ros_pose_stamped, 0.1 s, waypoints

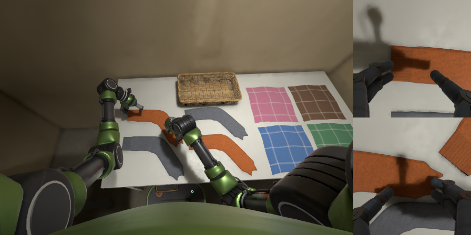R 424 -3 843, -1 0 -100, -73 -68 0, 64, tips 0 -41 145, 12 40 147, -12 40 147. L 584 233 843, 0 0 -100, -7 -100 0, 62, tips 0 40 146, 12 -39 146, -12 -39 146. Base. Head -3 62. Camera 98 -3 1663, 47 -2 -88, -5 -100 0
right_pose: {position: {x: 0.4237, y: -0.0029, z: 0.8435}, orientation: {x: -0.916, y: 0.400, z: 0.003, w: 0.000}}
right_gripper: {position: 0.0635}
right_thumb: {thumb_x: 0.0000, thumb_y: -0.0410, thumb_z: 0.1453}
right_index: {index_x: 0.0115, index_y: 0.0396, index_z: 0.1468}
right_middle: {middle_x: -0.0115, middle_y: 0.0396, middle_z: 0.1468}
left_pose: {position: {x: 0.5841, y: 0.2327, z: 0.8435}, orientation: {x: 0.999, y: -0.037, z: -0.001, w: 0.001}}
left_gripper: {position: 0.0624}
left_thumb: {thumb_x: 0.0000, thumb_y: 0.0401, thumb_z: 0.1456}
left_index: {index_x: 0.0115, index_y: -0.0394, index_z: 0.1465}
left_middle: {middle_x: -0.0115, middle_y: -0.0394, middle_z: 0.1465}
base: {forward: 0.0000, left: 0.0000, turn_left: 0.000}
head: {pan: -0.052, tilt: 1.082}

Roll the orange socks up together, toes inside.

right_pose: {position: {x: 0.4240, y: -0.0031, z: 0.8417}, orientation: {x: -0.917, y: 0.400, z: 0.002, w: 0.001}}
right_thumb: {thumb_x: 0.0000, thumb_y: -0.0413, thumb_z: 0.1453}
right_index: {index_x: 0.0115, index_y: 0.0391, index_z: 0.1466}
right_middle: {middle_x: -0.0115, middle_y: 0.0391, middle_z: 0.1466}
left_pose: {position: {x: 0.5839, y: 0.2314, z: 0.8410}, orientation: {x: 0.999, y: -0.033, z: 0.002, w: 0.001}}
left_gripper: {position: 0.0621}
left_thumb: {thumb_x: 0.0000, thumb_y: 0.0408, thumb_z: 0.1460}
left_index: {index_x: 0.0115, index_y: -0.0412, index_z: 0.1469}
left_middle: {middle_x: -0.0115, middle_y: -0.0412, middle_z: 0.1469}
base: {forward: 0.0004, left: 0.0005, turn_left: 0.000}
